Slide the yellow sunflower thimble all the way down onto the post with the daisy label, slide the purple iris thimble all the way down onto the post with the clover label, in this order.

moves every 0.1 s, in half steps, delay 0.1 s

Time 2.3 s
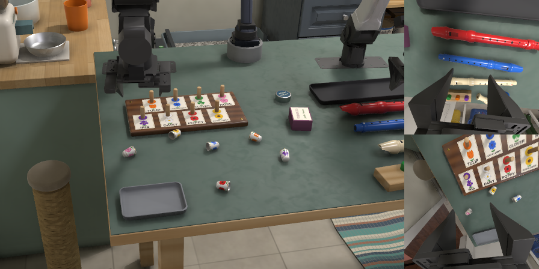C534 R472645497500600503599499511075 L619646514499600501599501511075

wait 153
R503504501496504501496
R509508499492510503487
R514516500486518504500
R523520499481524503490
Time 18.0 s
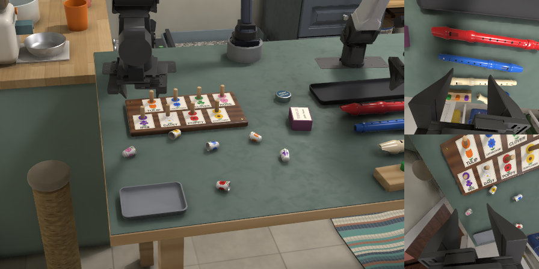C534 R473647497499600500600501507062 L619646514499600501599501511075

R529522497476530504500
R532522493476532504490
R532524493476532504500
R531524496476532504492
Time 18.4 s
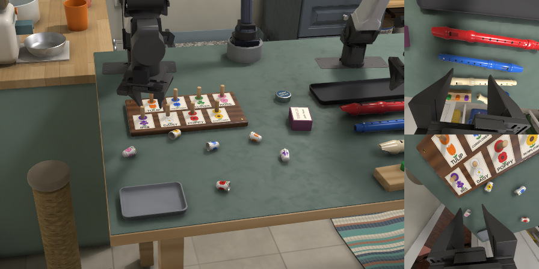C534 R479652496496599487599503486042 L619646514499600501599501511075

R531524496474534505500
R530524495474534505500
R529522493476532504500
R526520495479528504500
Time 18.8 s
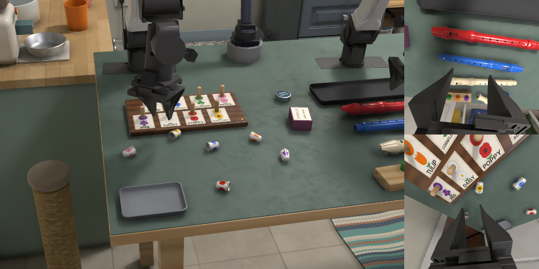C534 R485658495488596473593502464034 L619646514499600501599501511075

R521514496483522504500
R515508497487514502497
R508502497491508501497
R502498499496504501497
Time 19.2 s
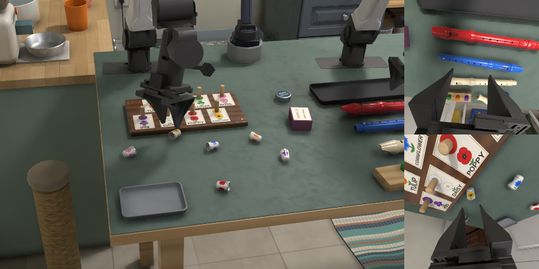C534 R489662494482593467588500452034 L619646514499600501599501511075

R500496500496500501497
R502496499497500499497
hold
hold
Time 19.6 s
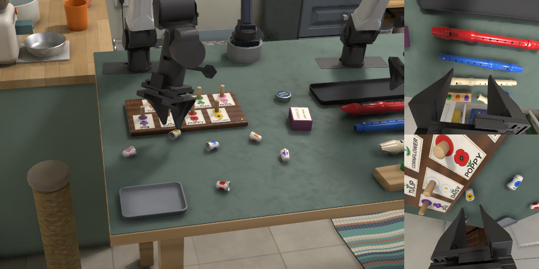C534 R489662494482592466587499451031 L619646514499600501599501511075

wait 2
R500508500498500501500
R501520502501500502500
R499528503
R499532503501500502500
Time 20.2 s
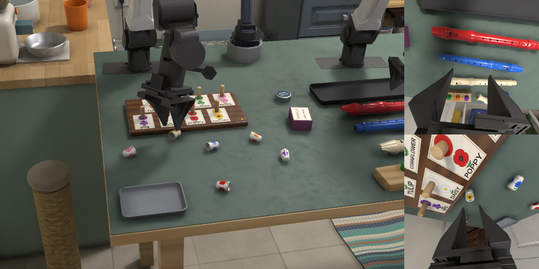C534 R489663494482592466587499451031 L619646514499600501599501511075

R499534503
R498532504
R498524501
R498518501
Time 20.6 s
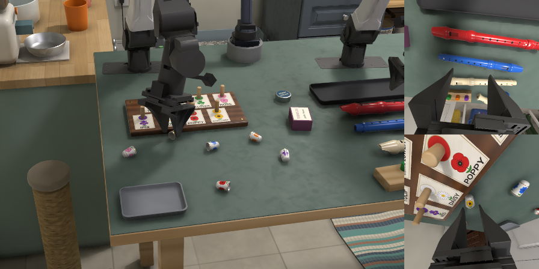C534 R489668494482592466587499451031 L619646514499600501599501511075

hold
R499510503
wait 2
R499504503498500501500
R501500502
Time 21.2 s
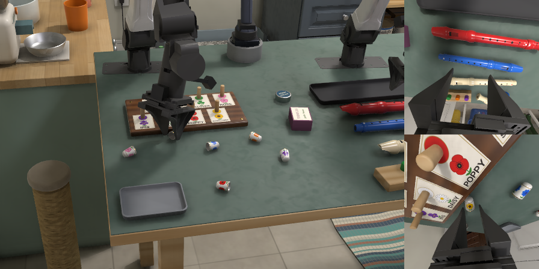C534 R489668494482592466587499451031 L619646514499600501599501511075

R502500503
R503500505498500501497
R502500503498500501496
R501498502497500499497
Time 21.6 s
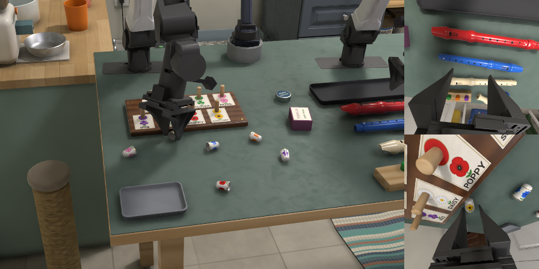C534 R489669495482592466587499452027 L619646514499600501599501511075

R500496500
R500496500497500499497
hold
R503496501497500499497
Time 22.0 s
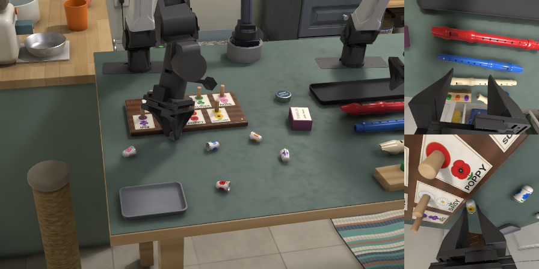C534 R489669495482592466587499451022 L619646514499600501599501511075

hold
R500494500497502499497
hold
hold
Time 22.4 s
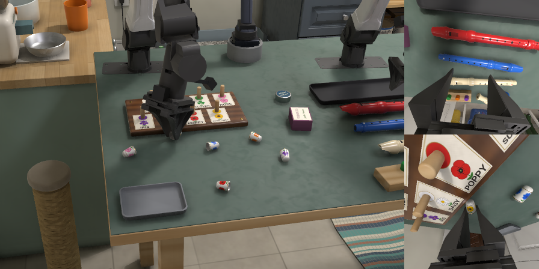C534 R489669495482592465587499451019 L619646514499600501599501511075

R500496500
R500496500498500501500
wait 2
R502496492499494498500
R502496484500486500500
R505494478500476500500
R505496475498468501500
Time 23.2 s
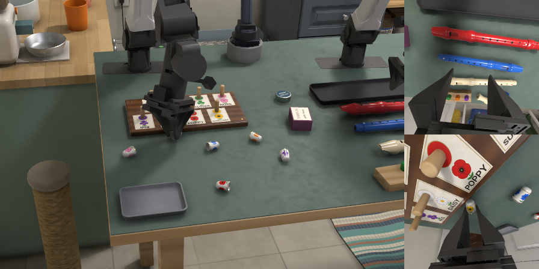C534 R489669494484592465590500457019 L619646514499600501599501511075

R506498477498464501500
R507500478500462500500
R508502480500464500500
R507504481500466500500
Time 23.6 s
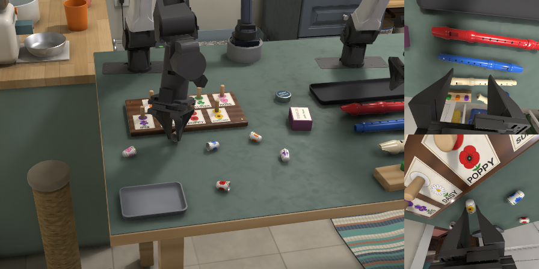C534 R490668490492592462598500480019 L619646514499600501599501511075

R506504484497474499500
R504504485497484499515
hold
hold
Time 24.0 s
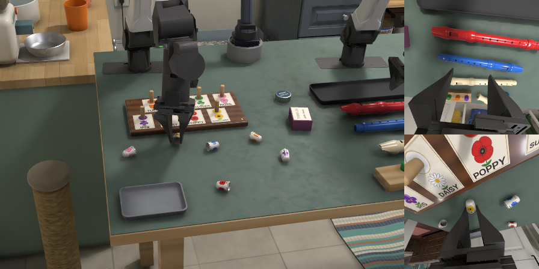C534 R491669488498592460600501495030 L619646514499600501599501511075

hold
hold
hold
R501498502493500500500
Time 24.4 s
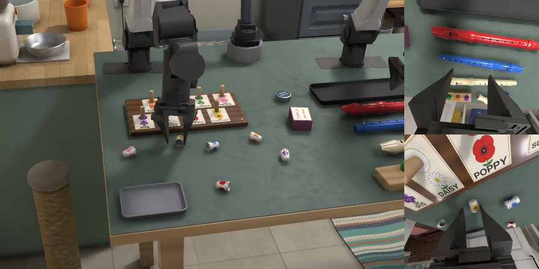C534 R491669488498592460600501496034 L619646514499600501599501511075

R503494508484500501500
R502494513472502502500
R504492514467502500500
R505492511468502499500
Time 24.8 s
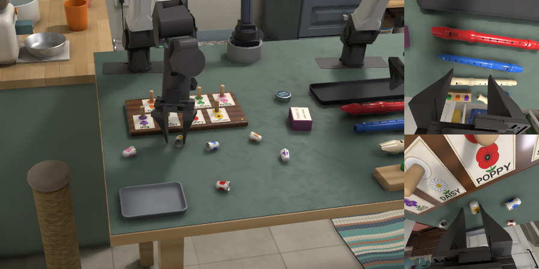C534 R492669490496586450600501495034 L619646514499600501599501511075

R504494507474502500500
hold
hold
hold
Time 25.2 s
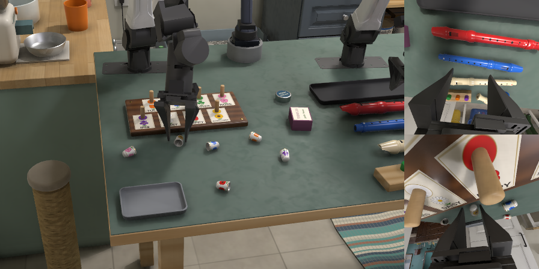C534 R492669492496579439600501494034 L619646514499600501599501511075

R501496502497500499497
hold
R500496500497500499497
hold
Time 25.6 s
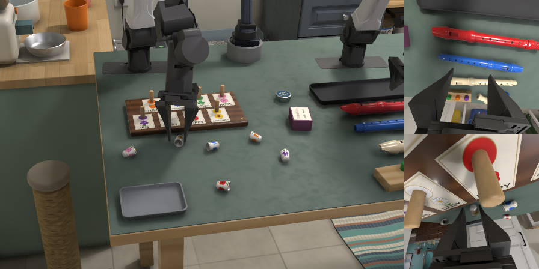C534 R492669492496579439600501494028 L619646514499600501599501511075

R502496499497500499497
hold
R500496500497500499497
hold
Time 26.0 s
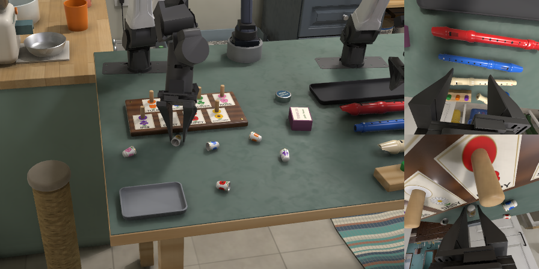C534 R492669492496579439600501494022 L619646514499600501599501511075

R501496502497500499497
hold
R502496499497500499497
hold
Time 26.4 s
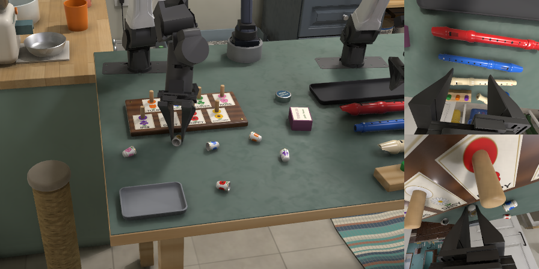C534 R492669492496579438600501494019 L619646514499600501599501511075

hold
hold
R502486499
R503474498499502498500
R501462502505504497500
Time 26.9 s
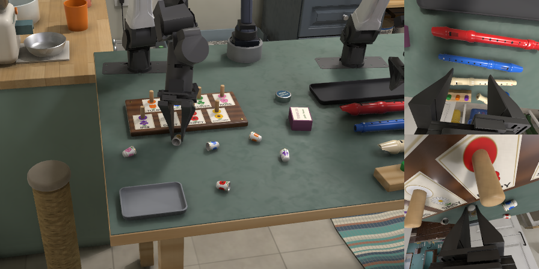C534 R492668492495579439600501494018 L619646514499600501599501511075

R501454504512508492500
R498458516519512490500
R494468523526516488500
R492472532530518487500
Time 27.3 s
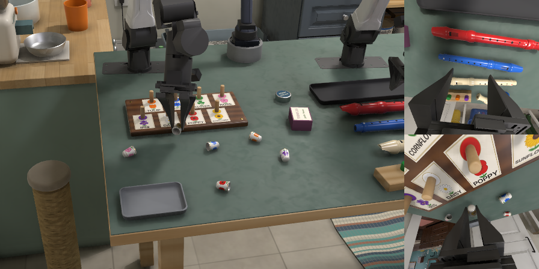C534 R491662496496587451599497487018 L619646514499600501599501511075

R493472533532520486500
R493478533533520488500
R493484533536520488500
R495486532536518488500
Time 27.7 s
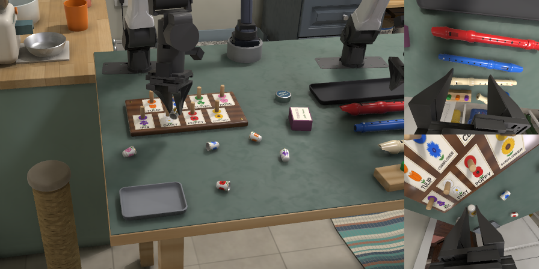C534 R490657502498596471596494473018 L619646514499600501599501511075

R497486531534518487500
R497486531533520488500
R495488532533520488500
R495490532533520488500
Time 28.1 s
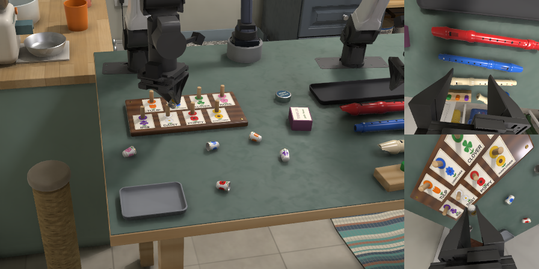C534 R489655509504600493592493460018 L619646514499600501599501511075

R495492532534520487500
R497492531532518486500
R495492529528516488500
R497494521521514491500
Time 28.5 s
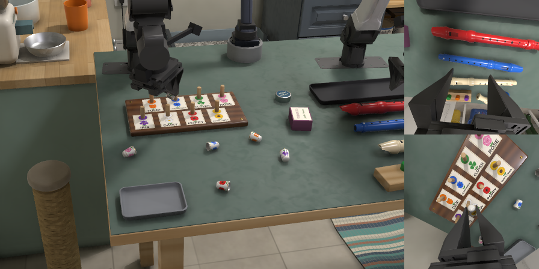C534 R488653516513598514586496449018 L619646514499600501599501511075

R498498511516510495500
R501500504509506496500
hold
hold
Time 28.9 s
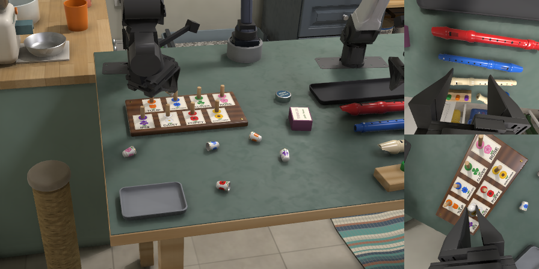C534 R488653518516597519584497445018 L619646514499600501599501511075

hold
R500510500503502498496
R499520503503504498509
R499530503506504498500
R499534506506502498500
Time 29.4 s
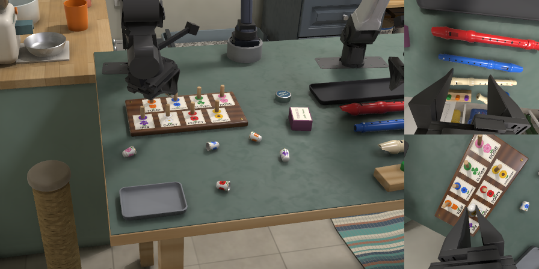C534 R487656518516597520583497444018 L619646514499600501599501511075

R497530502504500499500
R493524500501498502500
R489518491498500504500
R483512485498500504500
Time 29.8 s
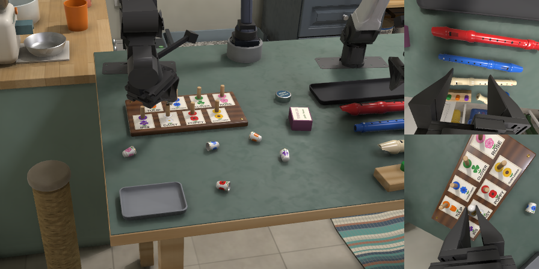C534 R487659517516597520583498445018 L619646514499600501599501511075

R481510482496500505500
R477510477494500506500
R477508477
R476510475
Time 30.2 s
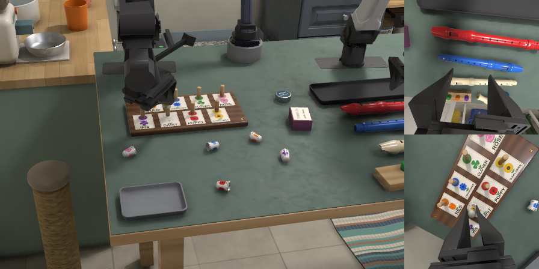C534 R485660516515597520583498445018 L619646514499600501599501511075

R477510472493500507500
R476508471
hold
hold
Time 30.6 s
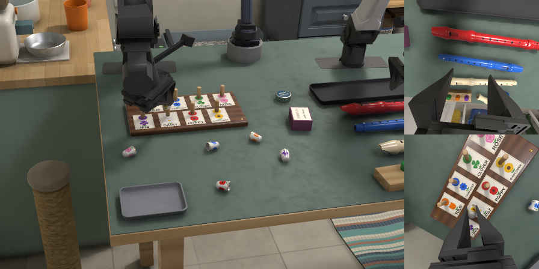C534 R485660516516596522583499445018 L619646514499600501599501511075

R488506489492500506500
R497506502495500503500
R501512504495498503500
R501518504
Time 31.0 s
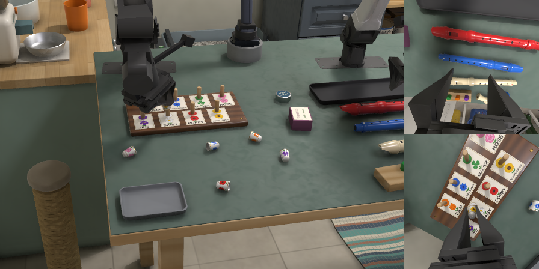C534 R486661517517596522583498445018 L619646514499600501599501511075

R497526502
R494530502499498506500
R491526501500498507500
R491522501
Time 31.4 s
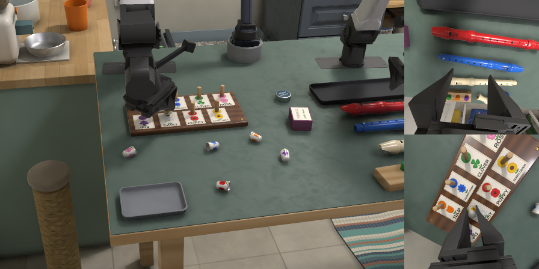C534 R486665517516597520584498446018 L619646514499600501599501511075

R491520501
hold
hold
R492520503502500506510
R492520503502500506507
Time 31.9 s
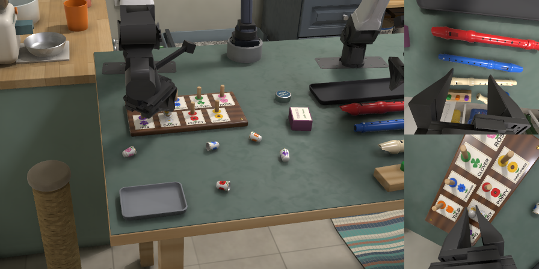C534 R486665517516597520584498445027 L619646514499600501599501511075

hold
hold
R497500499
R501478497500500500500
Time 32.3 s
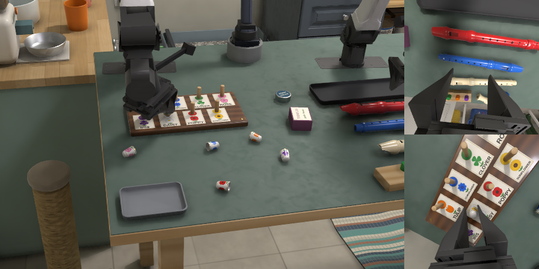C534 R486665517515597520584499445025 L619646514499600501599501511075

R507460493496498501500
R519448485490494499500
R538452475484490501500
R561464462479484504500
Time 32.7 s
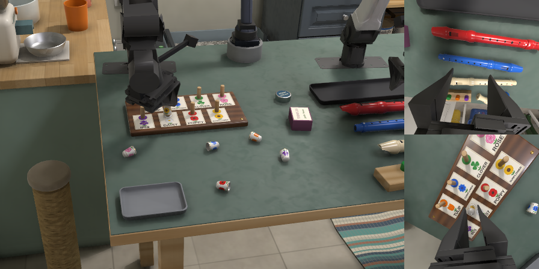C534 R489659515514597518586497448025 L619646514499600501599501511075

R577478454476480507503
R587488450474476508500
R591498449472476509500
R594504450472474509500
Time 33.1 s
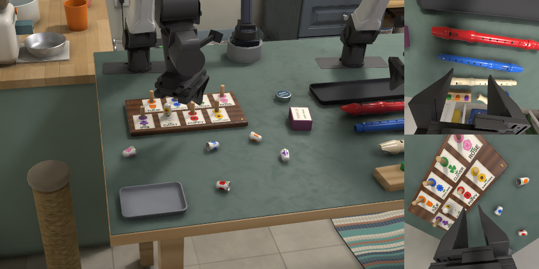C534 R506655506508600501593493463028 L619646514499600501599501511075

R596508446472474509504
R596510446472472509500
R598512445469472508500
R599514444469472508500
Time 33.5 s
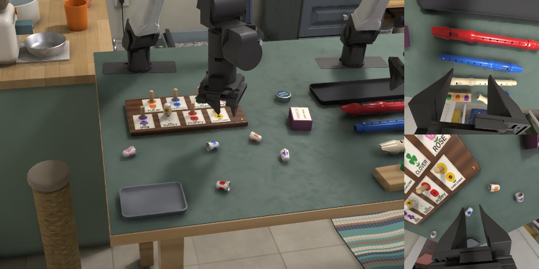C534 R524656496504598483598493483032 L619646514499600501599501511075

R597516443472472509500
R594518443472472509500
R587520450474476508503
R578520458478478507500
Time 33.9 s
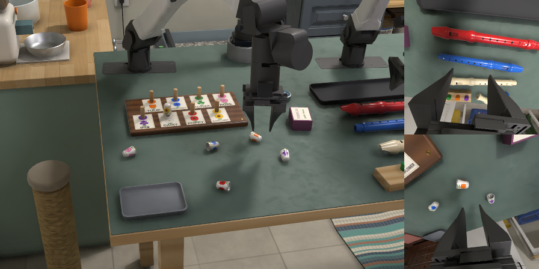C534 R542659485503594465600497501035 L619646514499600501599501511075

R563518468483482507500
R542516480489488505500
R524512489493492504500
R511510495
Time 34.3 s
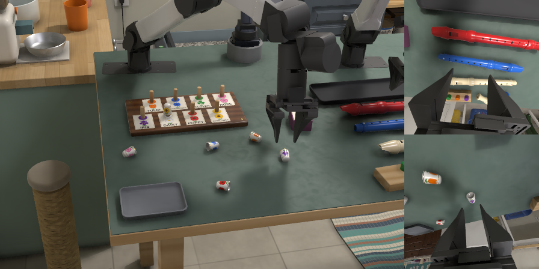C534 R551660480505590457599499510035 L619646514499600501599501511075

hold
hold
R501514490
R501520483498498501500
R504530485
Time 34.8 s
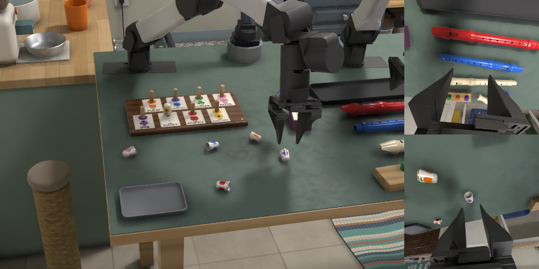C534 R552661479505590456599499511035 L619646514499600501599501511075

R502540489504498502500
R496546493
R495540496
R496522498
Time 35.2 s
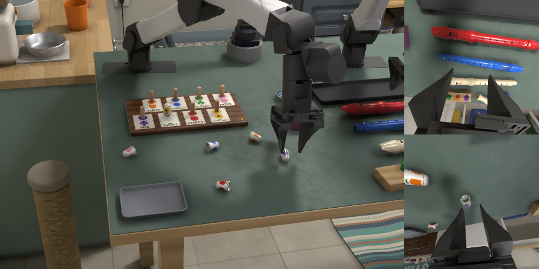C534 R552666477506590457599499512035 L619646514499600501599501511075

R496510498500498500500
R496504498
R496502501500500500500
hold
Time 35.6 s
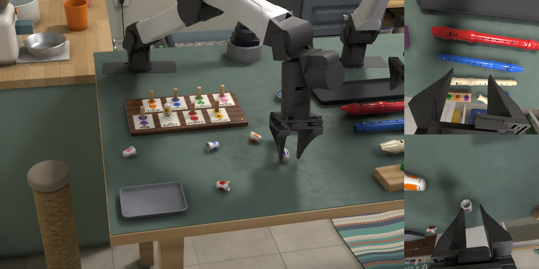C534 R552668477506590457599500512035 L619646514499600501599501511075

hold
R496490498
R494490499
R493490500
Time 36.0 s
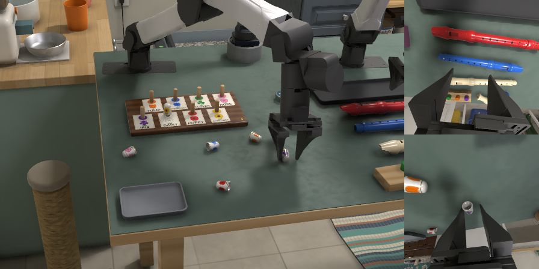C534 R551669477505590457599500512035 L619646514499600501599501511075

R490490499499500498497
R490490499499500498496
R493490500
hold
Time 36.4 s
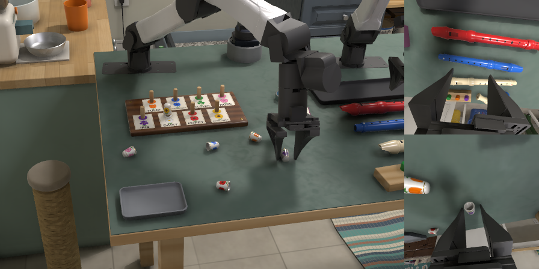C534 R551669478506590457599500512035 L619646514499600501599501511075

hold
hold
R494488499499500498497
hold
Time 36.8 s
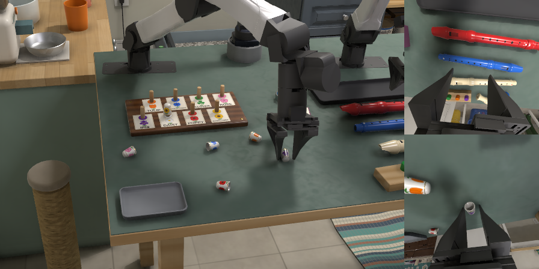C534 R551669478506590457599500512028 L619646514499600501599501511075

R497490499499500498497
hold
R498488497499500498497
hold
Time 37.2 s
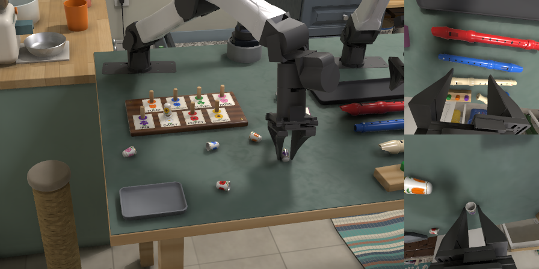C534 R550669478505590457599500512022 L619646514499600501599501511075

R499488498499500498497
hold
R499488498499500498497
hold
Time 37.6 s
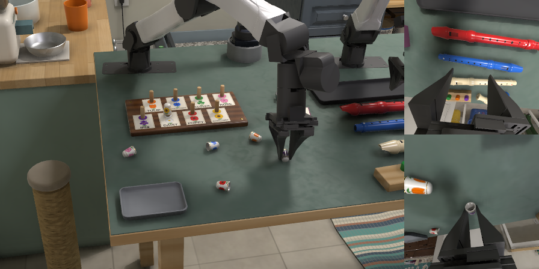C534 R550669478505590457599500512018 L619646514499600501599501511075

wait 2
R497482499497500499500
R492472503
R481456515493502500500
R472444533487502499500
